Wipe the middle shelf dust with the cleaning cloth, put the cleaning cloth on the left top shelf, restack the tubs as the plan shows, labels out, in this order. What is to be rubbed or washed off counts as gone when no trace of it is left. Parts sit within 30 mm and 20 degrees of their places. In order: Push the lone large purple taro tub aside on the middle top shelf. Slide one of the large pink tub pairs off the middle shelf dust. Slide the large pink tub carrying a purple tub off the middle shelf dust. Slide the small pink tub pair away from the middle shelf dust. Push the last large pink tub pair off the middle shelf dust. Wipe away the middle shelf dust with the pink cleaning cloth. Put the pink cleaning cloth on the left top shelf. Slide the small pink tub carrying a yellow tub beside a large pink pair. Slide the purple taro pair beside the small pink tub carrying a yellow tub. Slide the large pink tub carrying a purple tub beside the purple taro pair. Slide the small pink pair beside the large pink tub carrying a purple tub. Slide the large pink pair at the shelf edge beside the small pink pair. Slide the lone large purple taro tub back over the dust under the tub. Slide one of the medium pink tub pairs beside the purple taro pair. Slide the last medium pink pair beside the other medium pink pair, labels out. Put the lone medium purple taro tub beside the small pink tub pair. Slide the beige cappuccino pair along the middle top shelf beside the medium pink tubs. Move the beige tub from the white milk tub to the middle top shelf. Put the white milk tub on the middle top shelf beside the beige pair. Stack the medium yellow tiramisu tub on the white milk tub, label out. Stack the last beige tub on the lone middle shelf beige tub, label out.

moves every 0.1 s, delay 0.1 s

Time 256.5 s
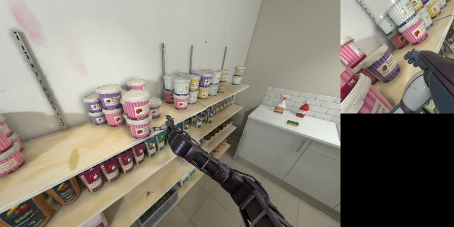C528 R488576372414517549550499587080t513470591i518608591m503609592r490609589l475604572e565602302 E489528

R514499557500498500500
R509499554
R505499543
R502498530
R500499515
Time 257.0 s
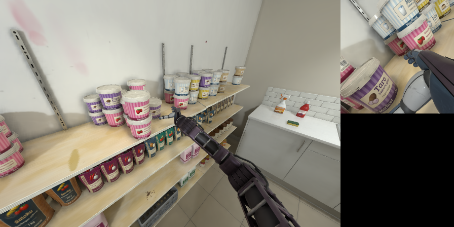C528 R495576397413517546547500588080t513470590i518608591m503609592r490609589l474604571e565592307 E489528

hold
hold
hold
R491502503
R483504509
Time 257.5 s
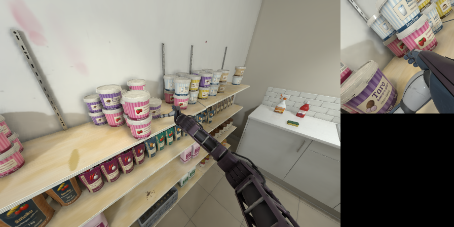C528 R495576400413517547547500588080t513470590i518608591m503609592r490609589l474604571e562590309 E489528

R472505516
R465504519499501499500
R463502519
R467500517t500503503i500496504m500495504r500495504l501496505
R475500513t500505504
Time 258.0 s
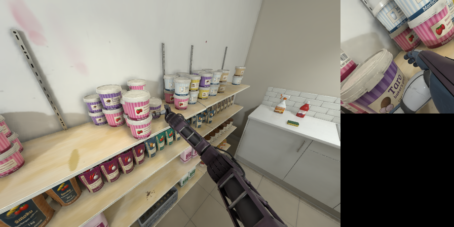C528 R481578408413518547548500588080t513470590i518608591m503609592r490609589l474604571e548587313 E489528

R483499508i500495504m500495504r500495504l501496505
R491499503i500493505m500495504r500495504l501495505
Rt500502501i500493504m500495503r500495504l501495504
R499499499t500502501i500494504m500495504r500495504l501495504
Rt500503501i500499500m500494503r500494504l500495504
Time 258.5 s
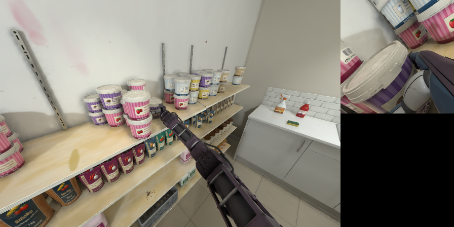C528 R476578411414518547548500588080t513475594i518600598m503601599r490601596l476596579e538583314 E489528

Rt500502502m500495503r500494504l500495505
Rm500494503r500493503l500495504
Rm500499500r500493503l500495503
Rt500503502i500501500r500499500l500493504
Rt500505503m500501499
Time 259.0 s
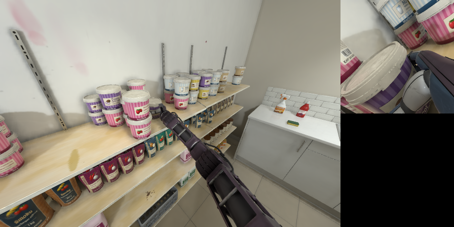C528 R475578411414518547548500588080t513478597i518600597m503596602r490594600l477587586e537583314 E489528

hold
Rt500504502
Rt500505502
Rt500505503
Rt500505503
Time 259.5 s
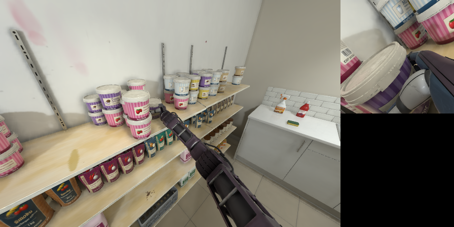C528 R475579411414518547548500588080t513485601i518601597m503597601r490595600l477584588e537583314 E489528

Rt500504502
Rt500506502
Rt500502501i500498501l499503498
R497499498500499501500t500509502i500495502m500498500r500499500l499506496
R497498498
R497498498500499501500m500498501
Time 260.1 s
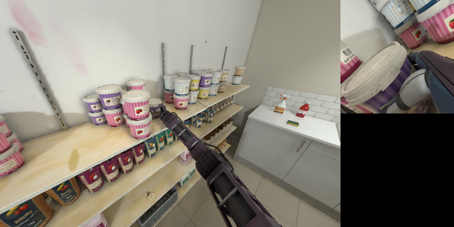C528 R475578411413518547548500588080t512489603i518599598m503597601r490595599l477586587e537583314 E489528

Rt501507502i500497502m500497501l500502498
Rt501508502i500496502m500496501l500503498
Rt502510502i500495502
Rt502511503i500495502
Rt502512503i500495502m500496501r500497501
R498499496t502514503i500494502e504498501
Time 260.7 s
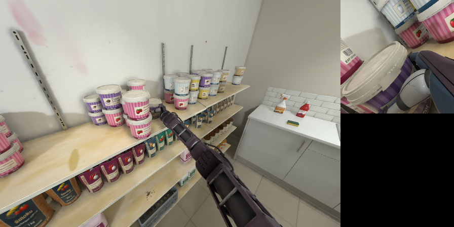C528 R475578411413517546547501588080t512491603i517598598m503597601r489596599l477589585e537583314 E489528

R499499495501499499500t502515503i500494503m501495502
R500499493
R502499490500498500500t501516503i500492504m500493502r500496501
R504498487500498500500
R505498485500498500500t500517503i500490504
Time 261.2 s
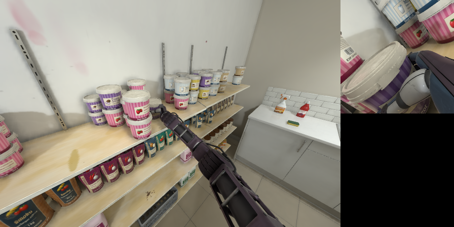C528 R476578409413517545546500589080t513493604i517598599m503597601r489596599l477590584e541584314 E489528

R504499485500498500500t500517502m500492501
R504499486500497500500t500518502i500490503r501497501
R504499488500497500500t500519502
R504499489t500520502i500490503m501492502r501496502
R503499491500498500500t500522502i500489504
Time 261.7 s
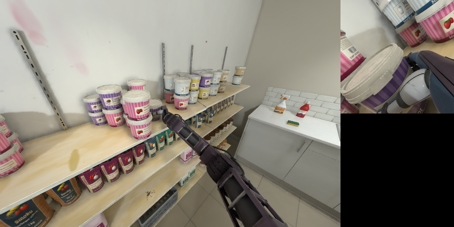C528 R478578404411517542542500591080t513496605i517596599m503596601r489594599l477590584e548587313 E489528

R501499492t500523502m501491502
R500499495t500524502i500488504r500494502
hold
Rt500526501i500487504m500490502r500493502
Rt500528501
hold
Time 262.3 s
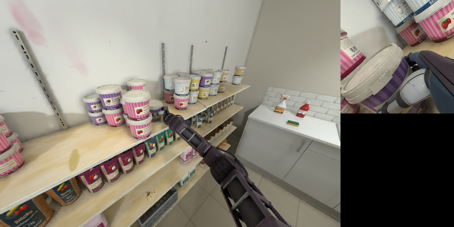C528 R479578402410517540541500591080t513496605i517596599m503596602r489594600l477590584e550588312 E489528

Rt500514502i500493502m500495501r500497501
R498499498t500499500i500500501m501500500r500501500l500501500
Rt500498499i500502499m500502499r500502499l500502498
Rt500495498i500504497m500504497r500504497l500503498
R497499498t500490495i500511491m500511492r500508494l500510492
Rt502480489i500512490m500510492r500512492l498512489
Rt501482490i500509494m500507495r500509494
Rt499487492i500501500r500506496
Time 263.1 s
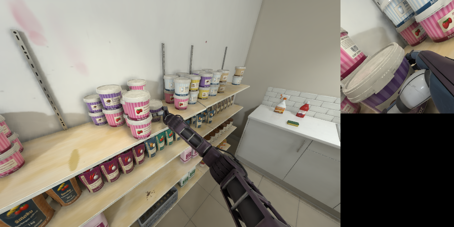C528 R478578402410517540541500591080t513485601i517606592m503605595r489602594l476598578e550588312 E489528

Rt499495496
Rt499498498i500497502
hold
Rt500499499
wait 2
R509498493
R519496486501499499500
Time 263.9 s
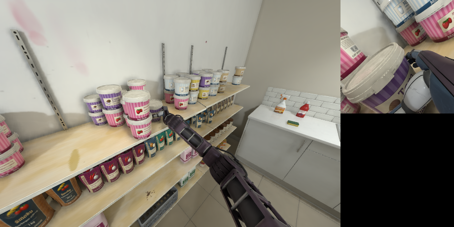C528 R479578402410517540541500591080t513472592i517607592m503607593r489608591l475603573e550588312 E489528

R527494472501497499500
R527492458501495499500t500503503i500496504m500495504r500495504l501495505e550504485
R517495446500494499500t500505504
R504498439499494499500i500495504m500495504r500495504l501495505
R491500437498495499500i500494504m500495504r500495504l500498502
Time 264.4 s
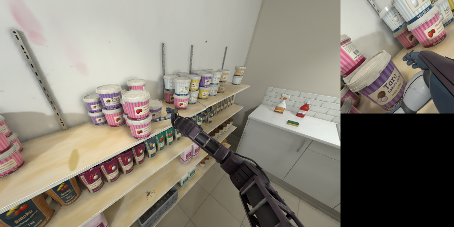C528 R489576388409518536537499593080t513474594i517604595m503604596r489605593l476598578e567591307 E489528

R484500437498496499500m500496503r500496503e514513486
R480500437499497499500t500502501e507513489
R479500438499497500500t500503502e500513492
R477500438499497500500i500498501m500499500e493514495
R474498440499496499500t500507503i500495502m500497501e486512499
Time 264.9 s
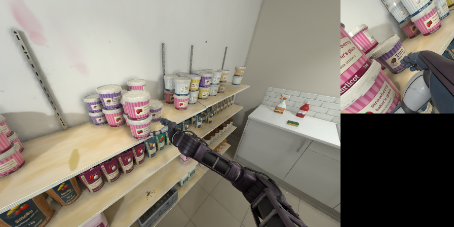C528 R484576358407520531532500595080t513479597i517599599m503599600r489599597l476596580e574598301 E489528

R471495446500495499500t500501501i501500500m500499500e478508504
R468492452500494499500m500501500
R471491464501495499500t500498499
R478492475501496498500
R488495487
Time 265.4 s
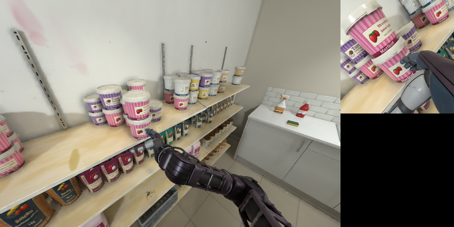C528 R472574334405522524525500597080t513481599i518598599m503599600r489599597l476596580e563602303 E489528

R495498494500498500500
R498500498500499500500
R499500499
hold
B500502500
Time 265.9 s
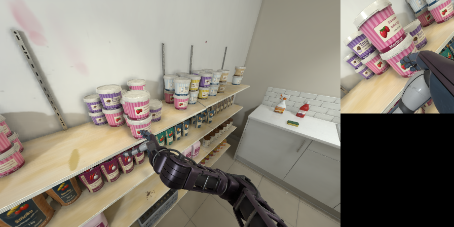C528 R469573331405522522523500597080t513481598i518598599m503599600r489599597l476596580e560602303 E489528

B498508500
B496518500
B494528500
B492537499
B490545499
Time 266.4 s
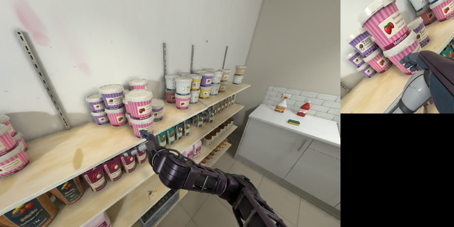C528 R468573330405522522523500597080t513481598i518598599m503599600r489599597l476596580e558602303 E489528

B489552499
B487559500
B486564500
B485568499
B485570499
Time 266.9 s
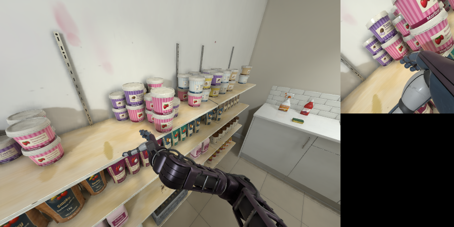C528 R468573331405522522523500597080t513481598i518598599m503599600r489599597l476596580e559602303 E489528

B485572499
B485571499
B485570499
B485568499
B486563500
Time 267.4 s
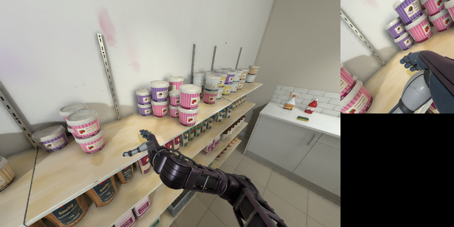C528 R469573331405523522523500597080t513481598i518598599m503599600r489599597l476596580e561602303 E489528

B488557500
B489551500
B491543499
B492534499
B495525500
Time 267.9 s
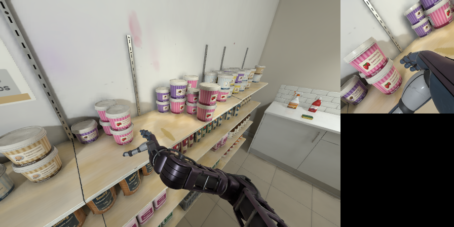C528 R469573331405523522523499597080t513481598i518598599m503599600r489599597l476596580e561602304 E489528

B497516500
hold
hold
hold
hold
